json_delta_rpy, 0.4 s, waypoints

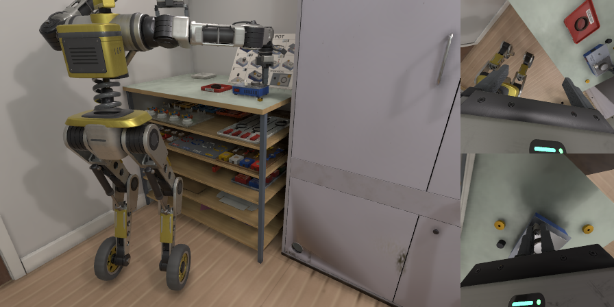R 405 -545 915, 0 0 -100, -94 -33 0, 14. L 320 -142 1166, 0 0 -100, 20 -98 0, 110. Base. Camera -974 -631 1156, 90 17 -41, 18 -98 -3

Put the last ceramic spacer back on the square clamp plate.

{"right": {"position": {"x": 0.0, "y": -0.1, "z": -5.1}, "rotation": {"roll": 0.0, "pitch": -0.2, "yaw": 0.0}, "grip": 0.00}, "left": {"position": {"x": 0.0, "y": 0.0, "z": -0.1}}, "base": {"forward": 0.1, "left": 0.1, "turn_left": 0.0}}
